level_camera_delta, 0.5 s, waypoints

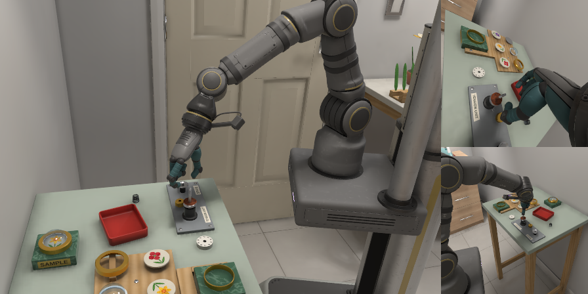R -55 459 731, 2 100 -2, -59 0 -81, 24, tips 14 14 91, 13 64 92, 5 36 62. Base. Camera 1368, 2 45 89, 100 -4 0

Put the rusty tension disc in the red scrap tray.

R508547496500497500500t500500500i500500500m500500500 B500500500
